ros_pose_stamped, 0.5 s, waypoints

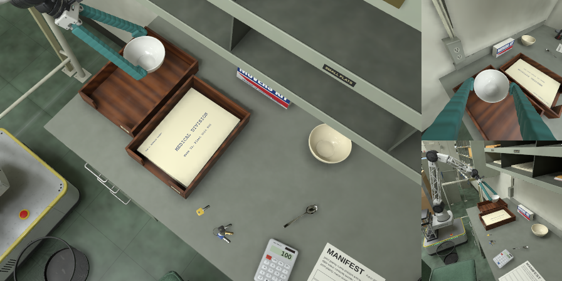R 828 -368 164, 42 -47 -77, -75 -66 0, 148. Camera 358 -1040 1279, 30 22 -93, 61 -79 1
pose: {position: {x: 0.8284, y: -0.3684, z: 0.1645}, orientation: {x: 0.859, y: -0.387, z: 0.306, w: 0.138}}
gripper: {position: 0.1476}

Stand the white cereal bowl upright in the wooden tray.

pose: {position: {x: 0.8253, y: -0.3646, z: 0.1295}, orientation: {x: 0.858, y: -0.392, z: 0.303, w: 0.138}}
gripper: {position: 0.1324}
